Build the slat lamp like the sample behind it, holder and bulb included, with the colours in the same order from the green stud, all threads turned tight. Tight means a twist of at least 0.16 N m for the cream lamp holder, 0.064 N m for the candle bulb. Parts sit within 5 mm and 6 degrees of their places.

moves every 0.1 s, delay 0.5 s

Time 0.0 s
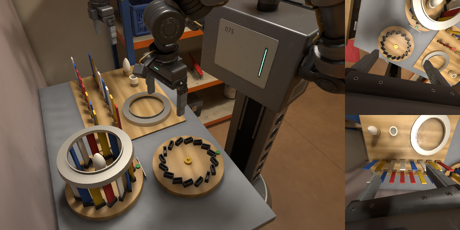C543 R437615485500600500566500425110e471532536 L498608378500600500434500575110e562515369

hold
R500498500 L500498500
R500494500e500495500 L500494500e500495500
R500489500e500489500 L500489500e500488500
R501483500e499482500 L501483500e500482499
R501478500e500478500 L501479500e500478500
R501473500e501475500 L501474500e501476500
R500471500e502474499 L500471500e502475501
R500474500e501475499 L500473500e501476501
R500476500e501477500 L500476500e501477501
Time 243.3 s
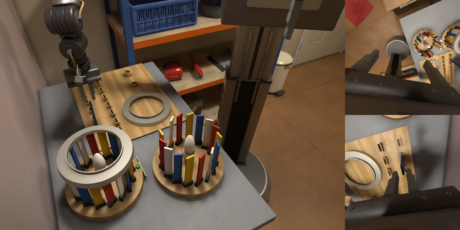C543 R426647429500600500411500455020e430544479 L574557365500600500401500514110e630464400

R500509500499500500480
R500504500
R500502501
R501501501
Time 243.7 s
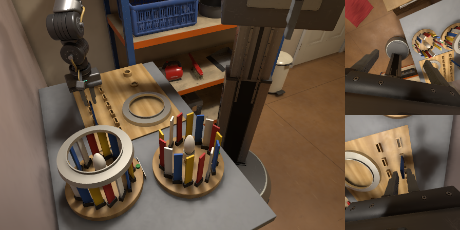C543 R426653429500600501411500454020e430545476 L574557365500600500401500514110e630464400

hold
R500501500
hold
hold
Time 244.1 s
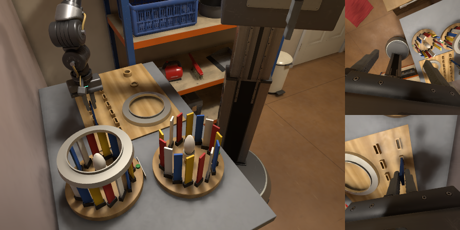C543 R426657428500600500411500454006e430546474 L574557365500600500401500514110e630464400

hold
hold
R500490500
R501478500
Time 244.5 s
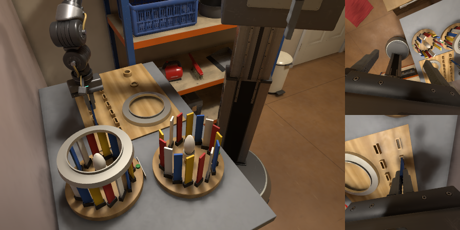C543 R426657429500600500411499454005e430546474 L575557365500600500401500514110e630464400

R506468498500501500500
R513465494500502500500
R528464486501505500500
R541467480501507500500
R552472474501509500500
R557477471500510499500
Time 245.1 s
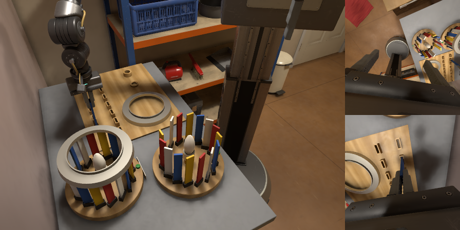C543 R426654428500600500411500454005e430545476 L574557365500600500401500514110e630464400

R560483470500511499500e500494450
R561489470500511500500e504493441
R562494470500511500500e509495434
R563499471500511499500e515499431
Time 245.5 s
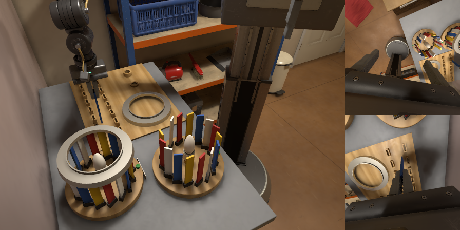C543 R436640424499600500408499460005e430544477 L574556365500600500401500514110e630464400

R563505470500510499500e522501427
R559512472500509500500
R552520476500507500500
R542525481500505499500
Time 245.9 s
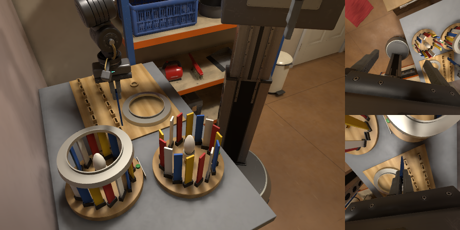C543 R460632412499600500404499474005e430541459 L574556365500600500401500514110e629464400

R525526489500503499500
R511522495
R502513499
hold
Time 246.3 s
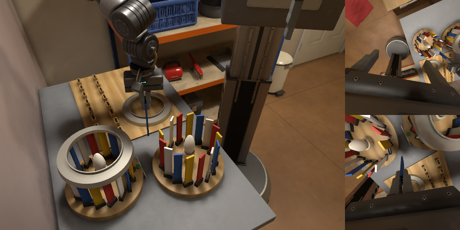C543 R484634400499600500401499487005e438542430 L574557365500600500401500514110e630464400

hold
hold
R501500500
hold
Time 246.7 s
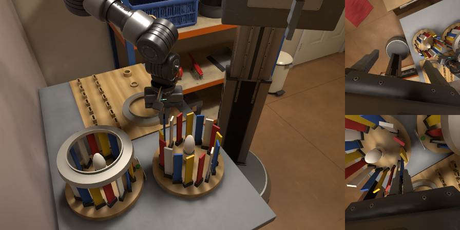C543 R496644394500600501400500492005e446549417 L575557365500600500401500514110e630464400

R500502501
R499503501
R500505500
R500505500
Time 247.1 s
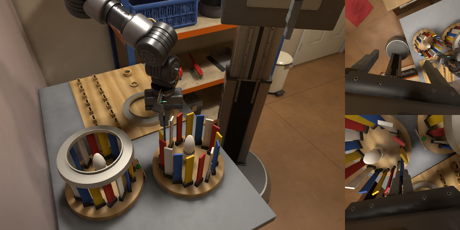C543 R496645394500600500400500492005e447550417 L574557365500600500401500514110e630464400

R500505500
R500505500
R500506500
R501506500
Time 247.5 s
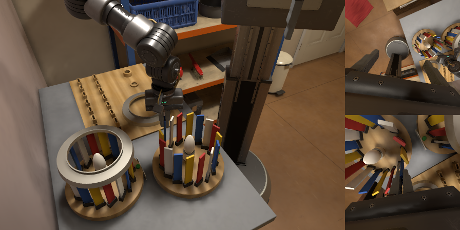C543 R496646395500600500400500492005e447550417 L574557365500600500401500514110e630464400

R500505500
R500505500
R500505500
R501505500
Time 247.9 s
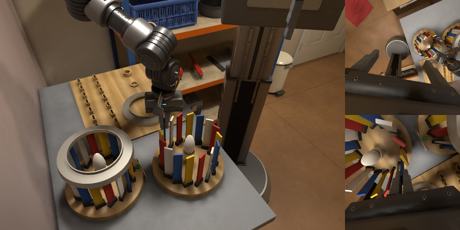C543 R496648394500600500400500492005e447552417 L575557365500600500401500514110e630464400

R500505500
R500504500500500500515
hold
hold
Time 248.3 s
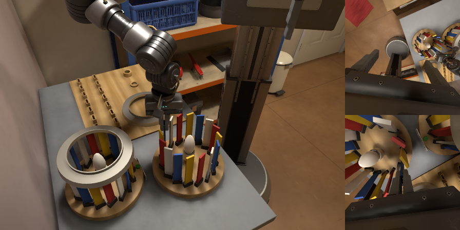C543 R496650394500600500400500492005e447553417 L574557365500600500401500514110e630464400

hold
hold
hold
hold
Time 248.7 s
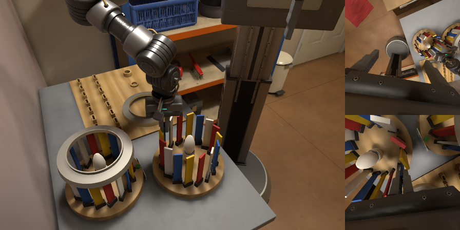C543 R496652394500600500400500492005e447555416 L574557365500600500401500514110e630464400

hold
hold
hold
hold
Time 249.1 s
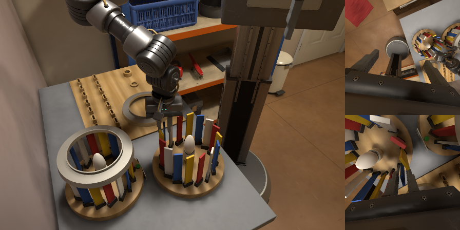C543 R496652394500600500400500492020e447555416 L574557365500600500401500514110e630464400

hold
hold
hold
hold
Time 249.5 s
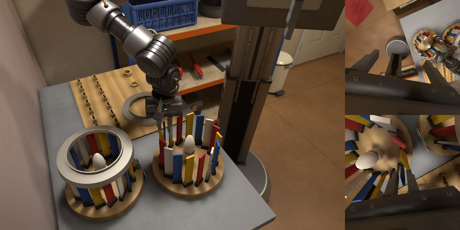C543 R496652394500600500400500492020e447555416 L574557365500600500401500514110e630464400

hold
hold
hold
hold
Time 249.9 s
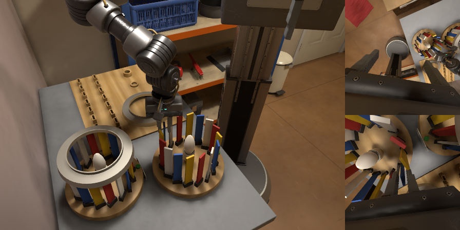C543 R496652394500600500400500492020e447555416 L574557365500600500401500514110e630464400

R500490501
R500480501
R499472502500499500500
R497472505500497500500e494479505
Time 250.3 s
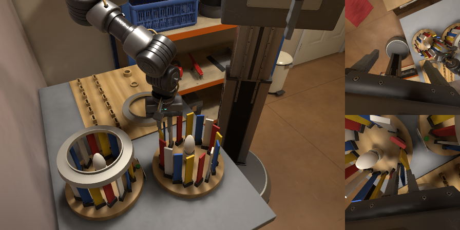C543 R496652394500600500400500492020e447555416 L574557365500600500401500514110e630464400

R490473515500493500500
R482479526500487500540
R473490538500481500540
R468501545500476500540
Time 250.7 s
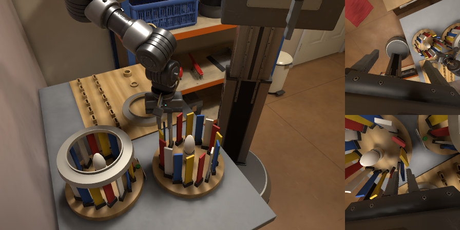C543 R496647395500600500400500492020e447552417 L574557365500600500401500514110e630464400

R466514549501471500529
R466524548501468500500
R468533545500467500500
R471538542500468500500
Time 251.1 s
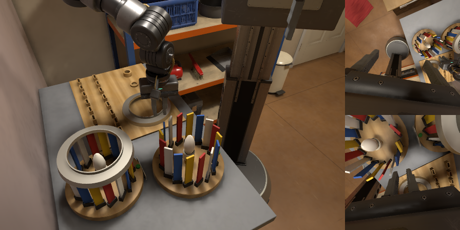C543 R491637402500600500402500479025e442545423 L575557365500600500401500514110e630464400

R473543538500469501500
R475545534500472500500
R480546527499478500500
R485543519499485500500
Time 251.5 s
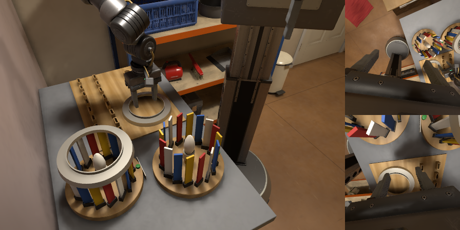C543 R477644421500600500419500442062e433547447 L574557365500600500401500515110e630464400

R492535510500492500500
R498526504500497500500
R500514501
hold
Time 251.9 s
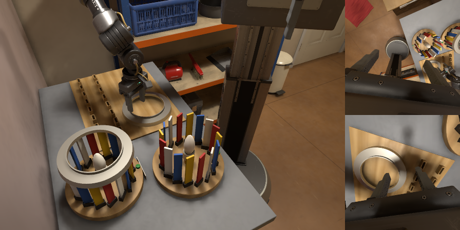C543 R467662436500600501448501415062e430551465 L574557365500600500401500514110e630464400

hold
hold
hold
R501506500
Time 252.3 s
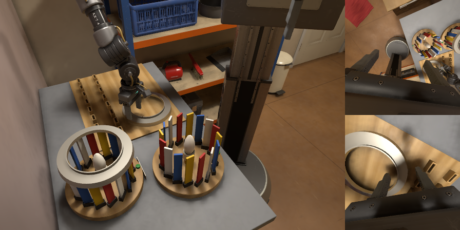C543 R464675440500600500457500410062e431556464 L574557365500600500401500514110e630464400

R502513500
R501518500
R500518500
R500515500
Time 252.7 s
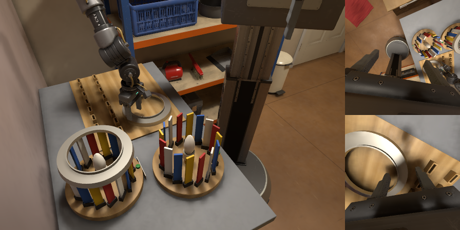C543 R464676440500600500457500410062e431557464 L574557365500600500401500514110e630464400

R501512500
hold
R501502500
hold
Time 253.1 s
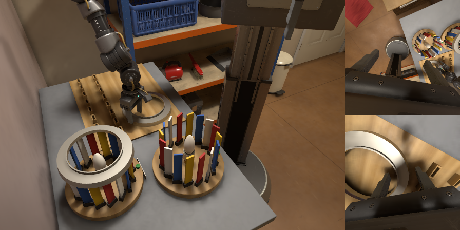C543 R464681440500600500457500410062e432560461 L574557365500600500401500514110e630464400

R500500500500500500462
hold
hold
hold
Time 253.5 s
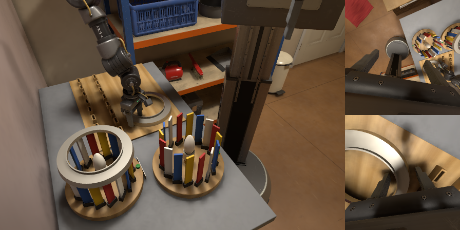C543 R464685440500600500457500410062e433563459 L574557365500600500401500514110e630464400

hold
hold
R501500500500500500492
hold
hold
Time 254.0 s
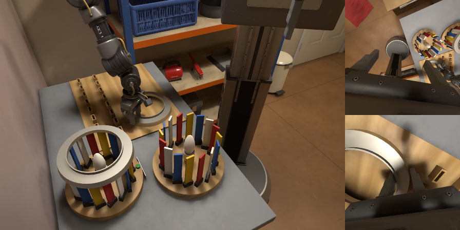C543 R464685440500600500457500410031e433563459 L574557365500600500401500514110e630464400

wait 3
R500488500
R501475499
R503460495
R507451491
R511445483e496477507
R515444476e497480495
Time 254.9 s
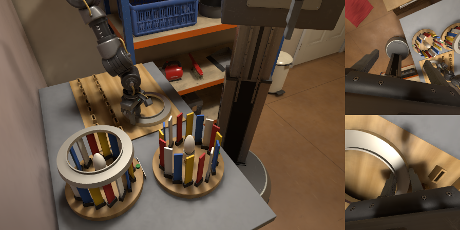C543 R464685440500600500457500410031e433563459 L574557365500600500401500514110e630464400

R518445469
R521448464
R523453461
R525456458
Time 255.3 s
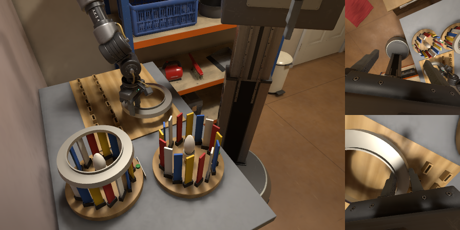C543 R466668438500600500457499410031e431555465 L574557365500600500401500514110e630464400

R527462454e513483442
R529467450e518475436
R530474447e525470435 Le500500500
R531480445e528475440
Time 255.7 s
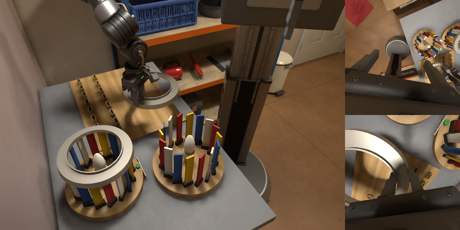C543 R473646425500600499457499410031e430549460 L574557365500600500401500514110e630464400

R532487444e532484444
R532493443e535492448
R531502444e535499453
R530509445e537503456
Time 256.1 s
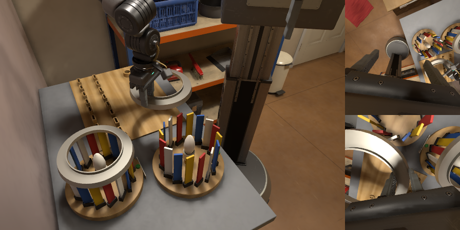C543 R484632406500600500457500410031e435542438 L574557365500600500401500514110e629464400

R527517453e534509463
R521523462
R512525477
R505521489
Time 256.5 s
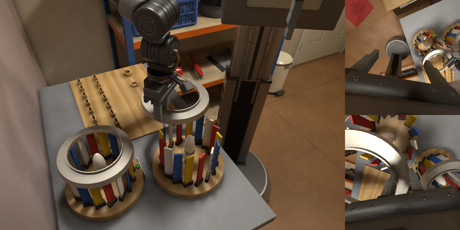C543 R496627383499600500457500410031e448534414 L575557365500600500401500514110e629464400

R501513498
hold
hold
R500499501
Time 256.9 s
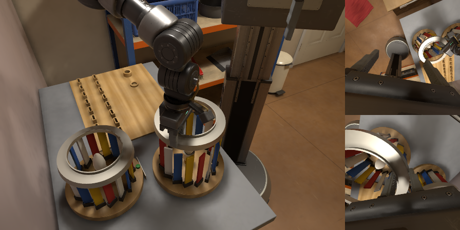C543 R506635365500600500457500410031e462538399 L575557365500600500401500514110e629464400

hold
hold
hold
R499500501
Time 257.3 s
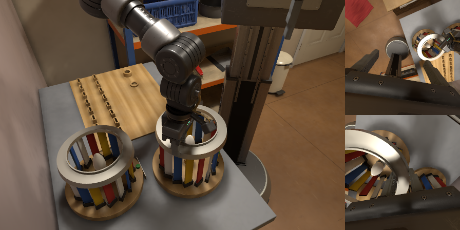C543 R507639364500600500457500410031e465542396 L574557365500600500401500514110e630464400

R499502501
R500503501
R500504500
R500504500
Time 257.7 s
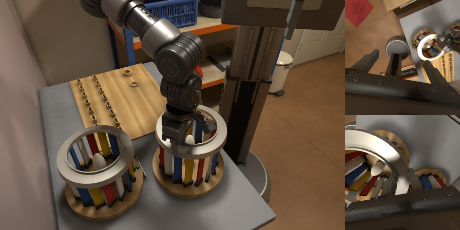C543 R507639364500600500457500410031e465542396 L575557365500600500401500514110e630464400

R500505500
R501505500
R501504500
R500504501
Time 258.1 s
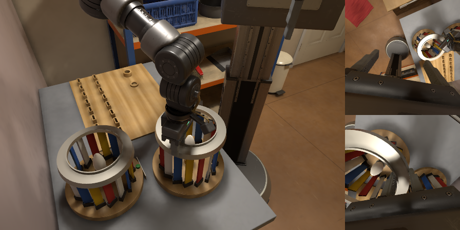C543 R507640364500600500457500410031e465542396 L574557365500600500401500514110e630464400

R500504501
R500504500
R500504500
R500504500
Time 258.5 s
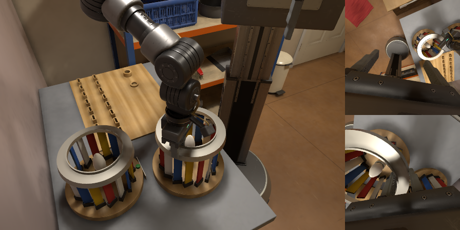C543 R507642364500600500457500410031e465543396 L574557365500600500401500514110e630464400

R501505500
R501504500
R501504501
R500502501
